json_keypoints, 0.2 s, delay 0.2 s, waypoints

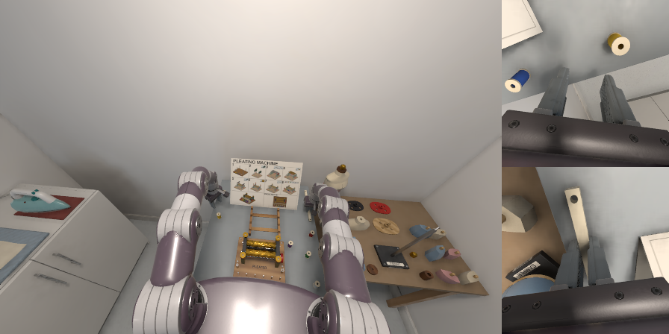R 614 -291 20, 9 0 -100, 0 100 0, 13. L 574 269 70, 0 -1 -100, -87 50 0, 43. Base. Camera 27 8 917, 72 7 -69, 10 -100 0
{"right": {"points": [602.9, -290.0, 139.5, 614.1, -307.0, 20.1, 614.2, -274.2, 20.0]}, "left": {"points": [574.2, 269.9, 190.3, 546.6, 284.9, 70.2, 601.4, 253.3, 70.3]}, "base": [0.0, 0.0, 0.000]}

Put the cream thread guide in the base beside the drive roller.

{"right": {"points": [603.7, -289.6, 159.1, 614.3, -300.7, 39.7, 614.6, -280.6, 39.6]}, "left": {"points": [573.9, 268.9, 190.5, 546.5, 284.5, 70.5, 600.7, 252.0, 70.5]}, "base": [0.3, 0.0, 0.000]}
